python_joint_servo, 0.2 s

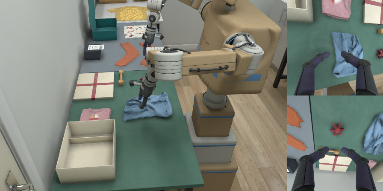R joints 110 50 -114 126 -70 -6 63, 367 -298 981, 21 5 -98, -17 98 1, 32, tips 0 -25 146, 0 24 146. L joints 98 22 -111 113 -56 -16 -87, 400 102 942, 28 -24 -93, 7 -96 27, 30, tips 0 24 146, 0 -23 147. Torso joints 556. Base. Camera 393 1047 1694, -1 -80 -60, -100 2 -1
right.servo_j([1.927, 0.879, -1.992, 2.191, -1.218, -0.097, 1.103])
right.gripper.move(0.032)
right.move_thumb(0.000, -0.025, 0.146)
right.move_index(0.000, 0.024, 0.146)
left.servo_j([1.716, 0.380, -1.935, 1.965, -0.978, -0.285, -1.511])
left.gripper.move(0.030)
left.move_thumb(0.000, 0.024, 0.146)
left.move_index(0.000, -0.023, 0.147)
torso.move(0.556)
base.move(0.000, 0.000, 0.000)

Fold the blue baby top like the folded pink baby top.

right.servo_j([1.915, 0.867, -1.989, 2.203, -1.210, -0.106, 1.132])
left.servo_j([1.715, 0.370, -1.936, 1.970, -0.985, -0.279, -1.504])
